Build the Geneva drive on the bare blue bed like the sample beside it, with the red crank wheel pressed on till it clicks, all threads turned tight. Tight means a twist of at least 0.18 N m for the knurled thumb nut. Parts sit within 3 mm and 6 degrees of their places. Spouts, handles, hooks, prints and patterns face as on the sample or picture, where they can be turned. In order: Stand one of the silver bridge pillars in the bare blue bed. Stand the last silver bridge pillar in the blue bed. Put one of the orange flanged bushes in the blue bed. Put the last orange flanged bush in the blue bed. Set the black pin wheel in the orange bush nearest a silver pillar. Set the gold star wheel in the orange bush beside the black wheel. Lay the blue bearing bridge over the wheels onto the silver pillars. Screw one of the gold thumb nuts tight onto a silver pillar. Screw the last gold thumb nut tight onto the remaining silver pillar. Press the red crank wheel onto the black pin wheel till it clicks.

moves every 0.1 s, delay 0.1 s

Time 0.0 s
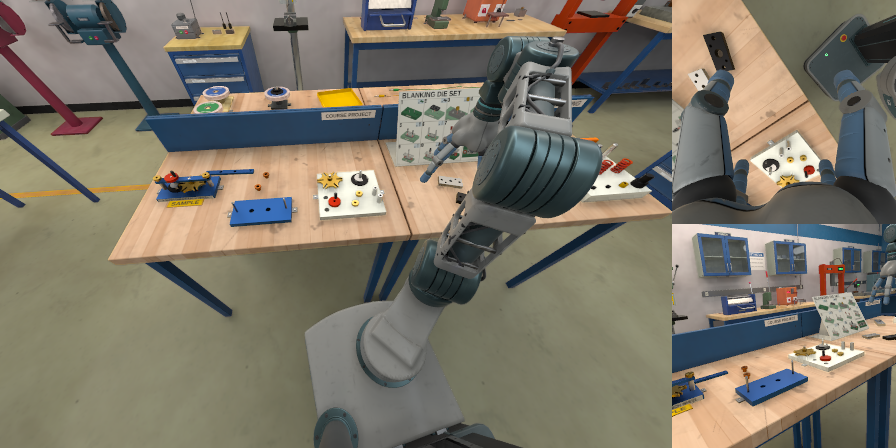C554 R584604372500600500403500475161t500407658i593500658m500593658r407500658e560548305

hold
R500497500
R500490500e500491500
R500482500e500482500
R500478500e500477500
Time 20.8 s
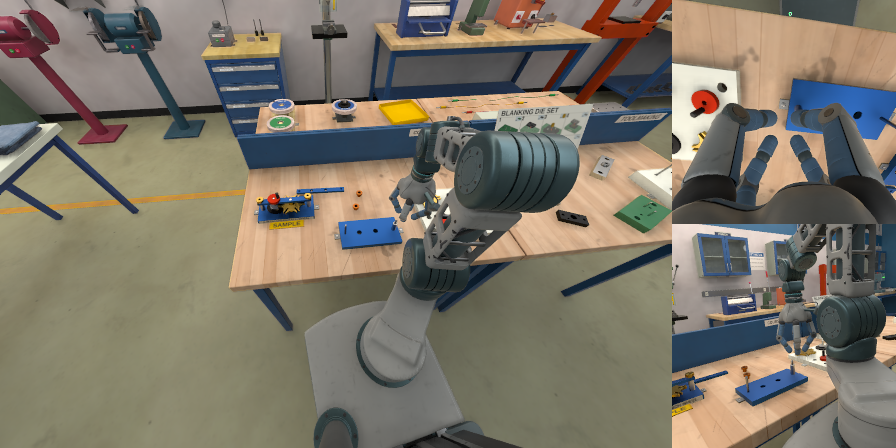C554 R562645370500600500415500553032t500474657i526500657m500526658r474500657e555548306

R550504511500504500500
R550505511500504500500
R549505511500504499500
R549505511501503499500
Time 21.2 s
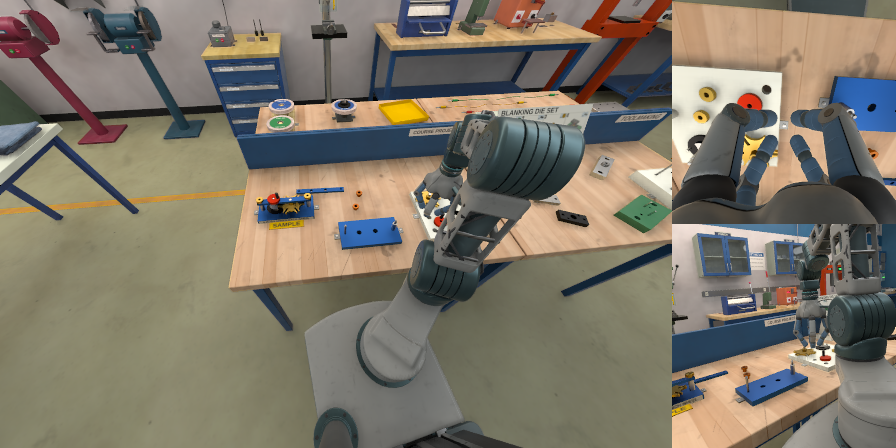C554 R583646375499600499418500558032t500474657i526500657m500525658r474500657e563549314

R549504511501503499500
R549504511501504499500
R549505512500504499500
R548505511500504500500
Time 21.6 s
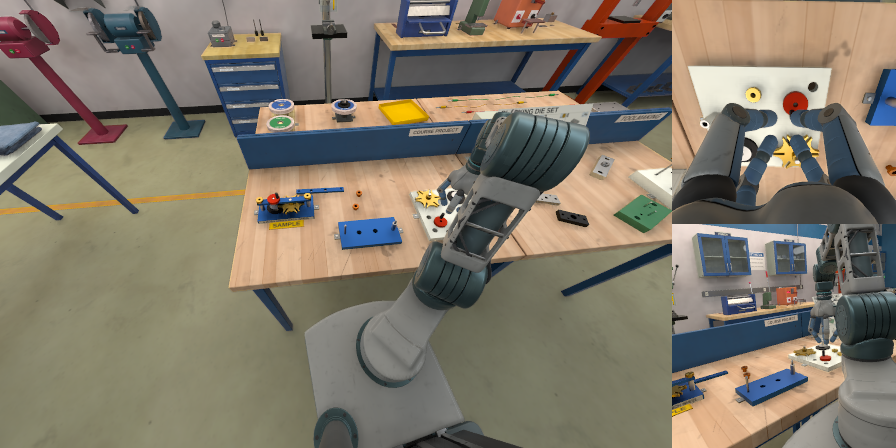C554 R604647380500600500421500562032t500474657i526500657m500525658r474500657e573553322

R548504511501504500500
R545504510501504499500
R537503508
R527503507500502499500
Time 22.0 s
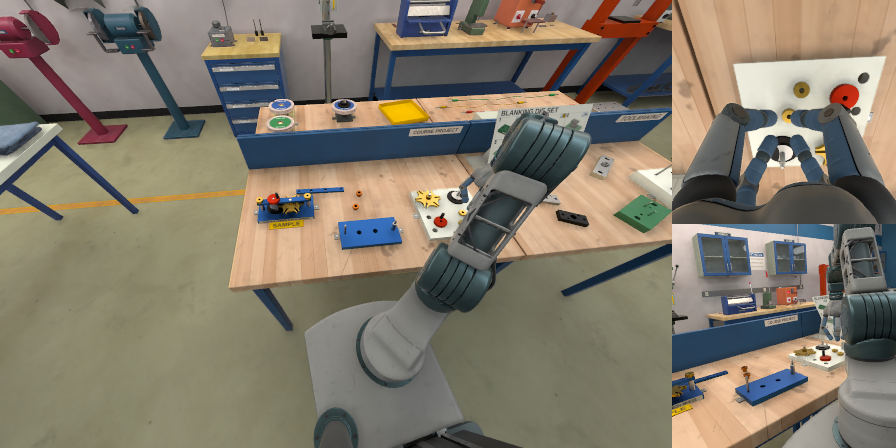C554 R625649384499600499425500566032t500474657i526500657m500525658r474500657e585560330

R518502504
R512501503
R507500502
hold
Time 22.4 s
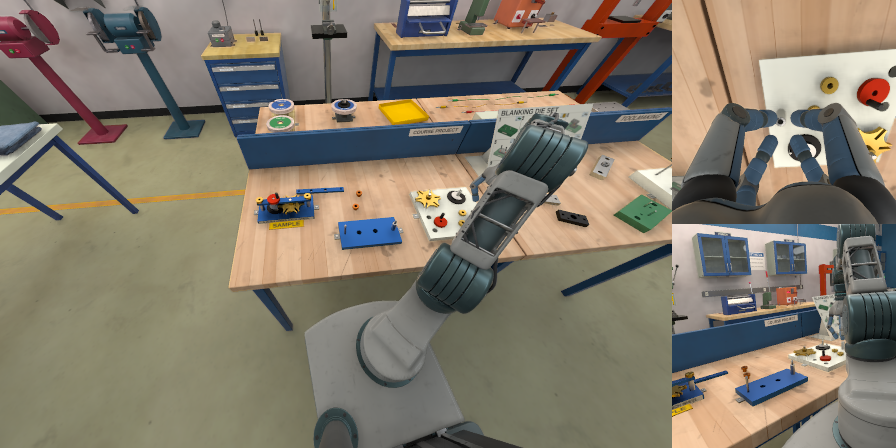C554 R634650386500600499426500568032t500474657i526500657m500525658r474500657e590565333

R501500500
hold
hold
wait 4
R499504500500505500500
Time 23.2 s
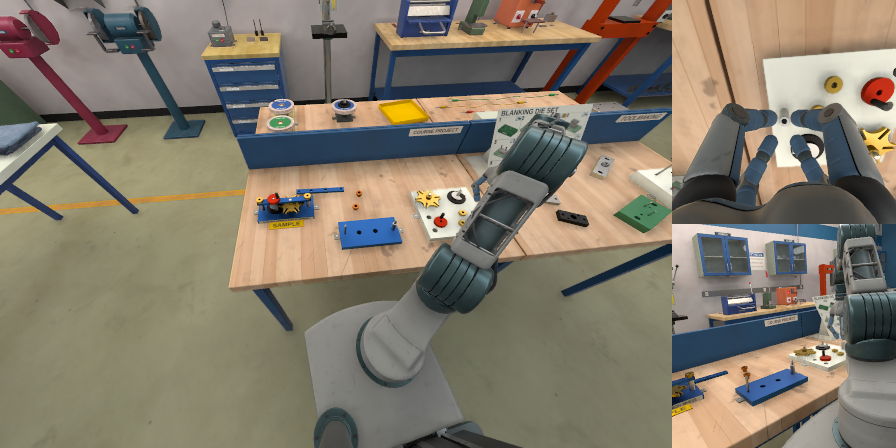C554 R635650387500600499426501568032t500474657i526500657m500525658r474500657e591565333

R499509500501510500500
R500512500501514500500
R500513500500514500500
R499512500500509500500
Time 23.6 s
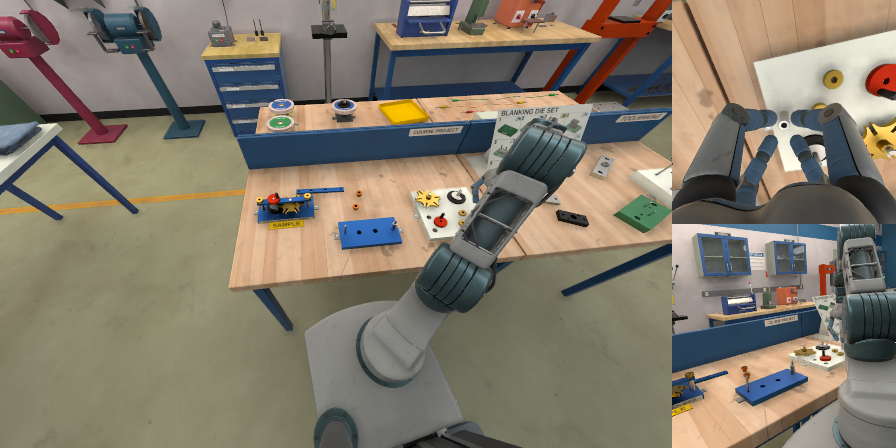C554 R635654387500600500438500578032t500474657i526500657m500525658r474500657e591565334

R500509500
R501504499
R500502500500500500500
hold
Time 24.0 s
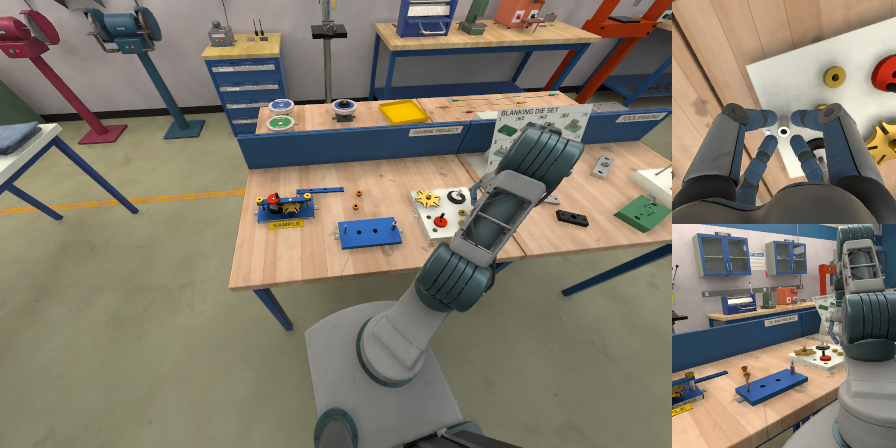C554 R635658387500600500442500582032t500474657i526500657m500525658r474500657e591566335

R500500500
hold
hold
hold
hold
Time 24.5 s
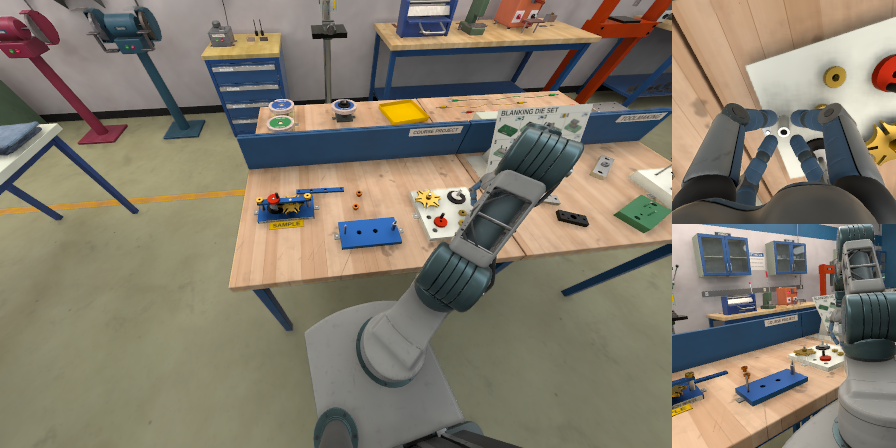C554 R635658387500600500442500582032t500474657i526500657m500525658r474500657e592566335

Rt500505500i495500500m500495500r504500500
hold
Rt500505500i495500500m500495500r505500500
Rt500505500i495500500m500495500r505500500
Rt500505500i495500500m500495500r504500500
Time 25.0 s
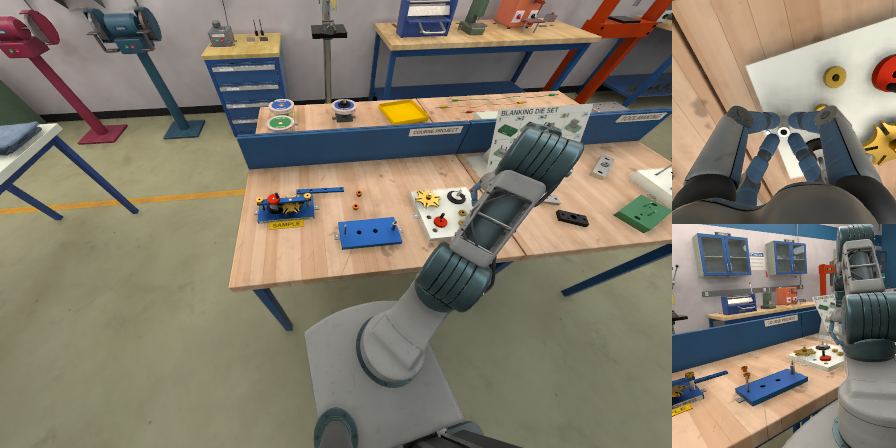C554 R635658387500600500442500582022t500480657i521500657m500521658r478500657e592566335

Rt500505500i495500500m500495500r505500500
Rt500505500i495500500m500494500r505500500
Rt500501500i495500500m500499500r505500500
Rt500502499i499500499m500498499r501500500
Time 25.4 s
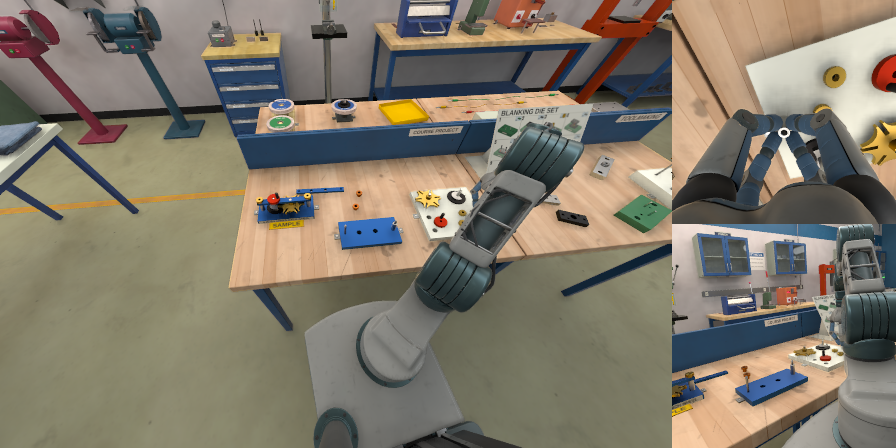C554 R635658387500600500442500582013t500484658i516500658m500517659r483500658e592566335

Rt500507497i491500496m500490495r508500496
Rt500512494i484500491m500482490r515500491
Rt500515492i478500487m500477487r521500488
R500496500
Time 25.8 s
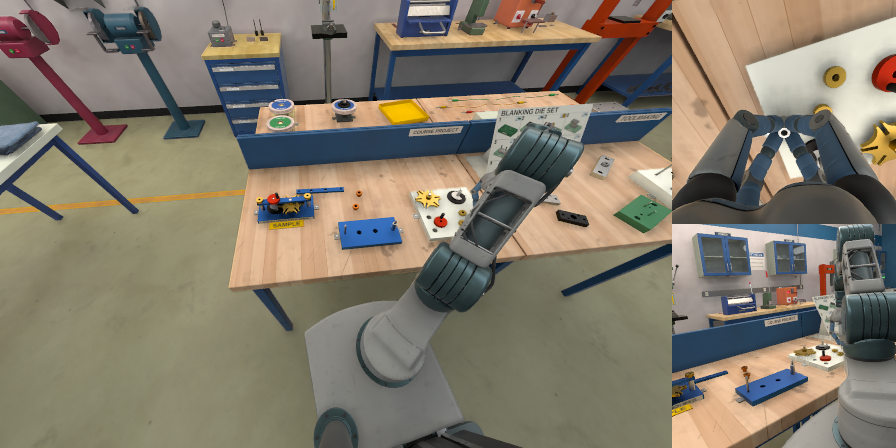C554 R635658387500600500442500582011t500486657i515500657m500515658r485500657e592566335

R500490500i480500488r519500489
R498480500
R494468499
R482465497
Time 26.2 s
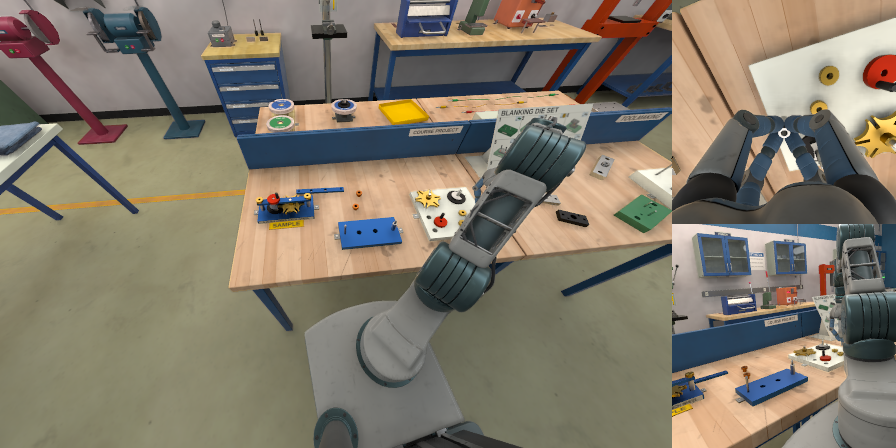C554 R634652387500600500442500582010t500486657i514500657m500515658r485500657e590565334

R465473493
R453485492
R448494491e471481481
R447498490
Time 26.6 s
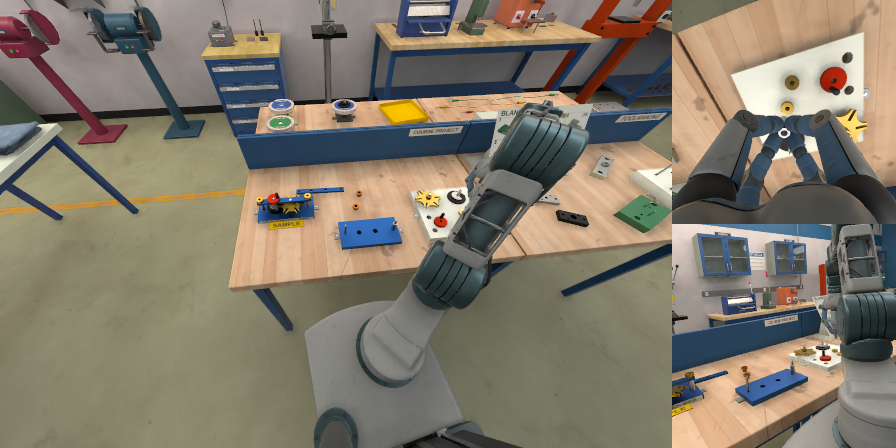C554 R619642384501600501442500582010t500486657i514500657m500515658r485500657e581557328

R447500489
R445500490
R445500490
R447500490
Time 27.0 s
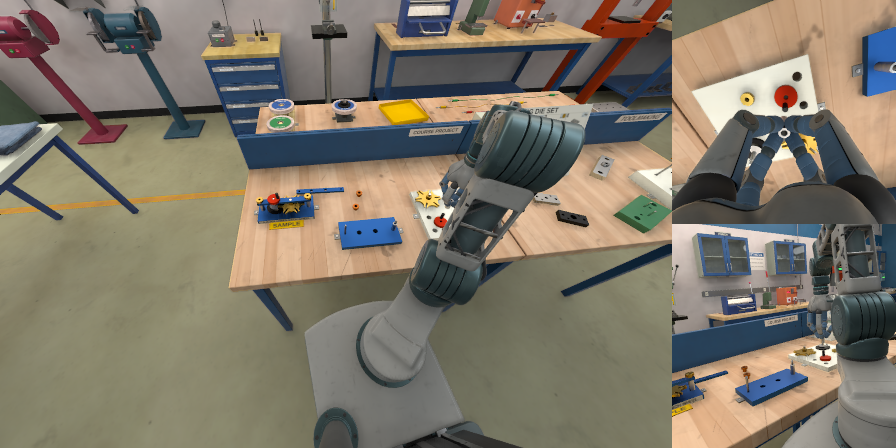C554 R596642379501600501442500582010t500486657i514500657m500515658r485500657e568551319

R447500490
R446499491
R446499490
R447500490
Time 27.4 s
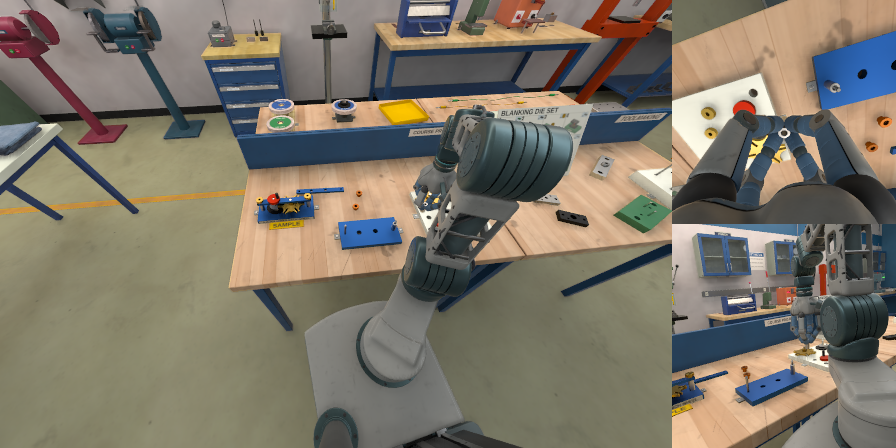C554 R573642375501600501442500582010t500486657i514500657m500515658r485500657e557548311

R447500490
R447500490
R446500490
R447500490
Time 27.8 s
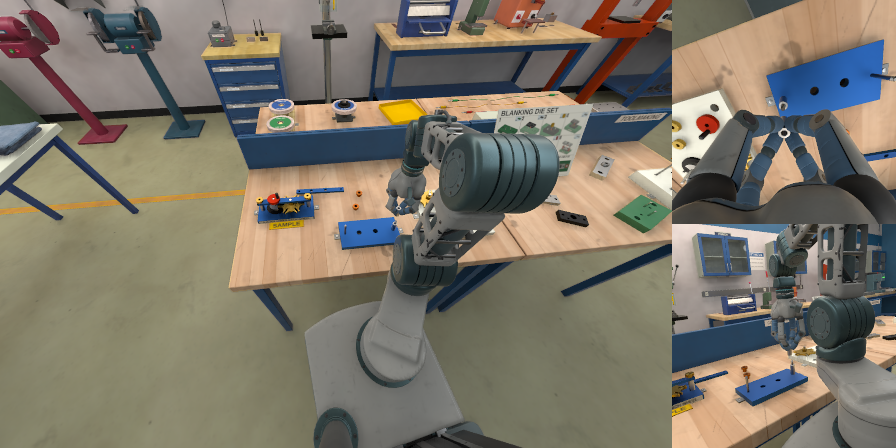C554 R550642371501600501442500582010t500486657i514500657m500515658r485500657e549548305

R447500491
R447499491
R447499490
R451500491
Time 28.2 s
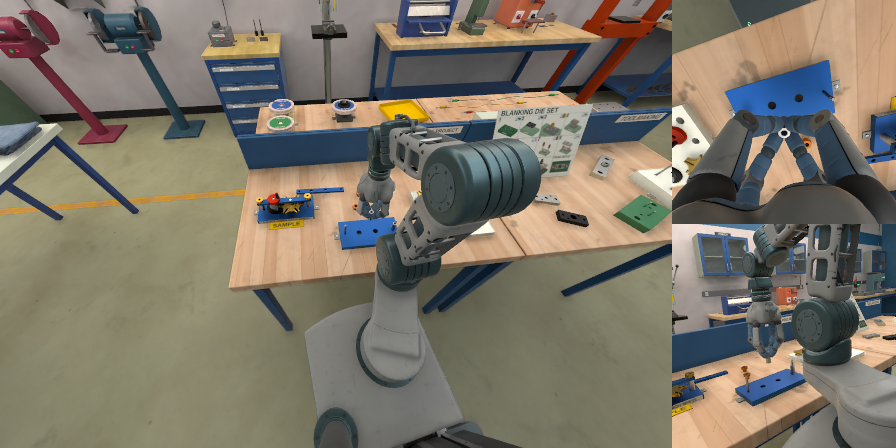C554 R527642367501600500442500582010t500486657i514500657m500515658r485500657e543549302

R459502492
R471502494
R481503496
R489503498
